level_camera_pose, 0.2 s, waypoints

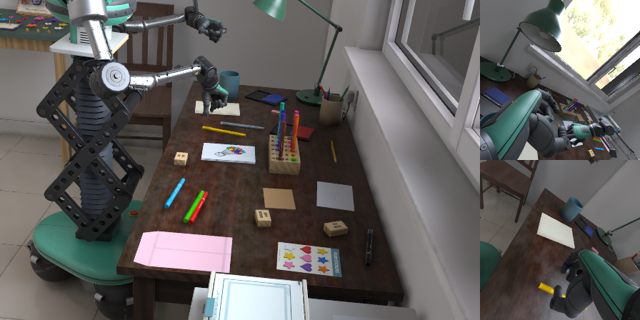R -50 722 1797, 0 100 -4, 34 3 94, 14, tips 17 27 107, 17 68 108, 6 44 74, -10 40 66, -21 39 60. L -71 506 2081, -6 17 -98, -100 0 6, 14, tips 17 -26 107, 18 -67 108, 6 -44 74, -10 -40 66, -22 -39 59. Base. Camera 780, 3 44 90, 100 -8 0
R488680699500600496534503594014t500500500i500500500m500500500r500500500l500500500 L482627770494517402400500506014t500500500i500500500m500500500r500500500l500500500 B500500500

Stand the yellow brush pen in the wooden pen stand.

R487686700500600500527500596014i499500500r500500499 Lt501501501
